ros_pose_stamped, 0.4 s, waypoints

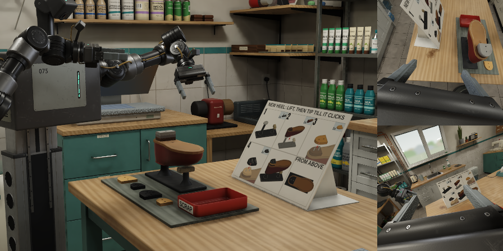R 488 22 433, 52 85 -7, 85 -53 -10, 110. L 421 421 280, 66 -17 -73, -36 -93 -11, 110. Camera 1817 -946 466, -72 68 -16, 69 73 0
right_pose: {position: {x: 0.4876, y: 0.0223, z: 0.4331}, orientation: {x: -0.655, y: -0.325, z: -0.578, w: 0.363}}
right_gripper: {position: 0.1100}
left_pose: {position: {x: 0.4209, y: 0.4206, z: 0.2800}, orientation: {x: 0.911, y: -0.189, z: 0.365, w: 0.018}}
left_gripper: {position: 0.1100}

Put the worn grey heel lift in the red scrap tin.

right_pose: {position: {x: 0.4756, y: 0.1078, z: 0.4329}, orientation: {x: -0.625, y: -0.380, z: -0.545, w: 0.410}}
left_pose: {position: {x: 0.3417, y: 0.4880, z: 0.2795}, orientation: {x: 0.924, y: -0.111, z: 0.366, w: -0.012}}
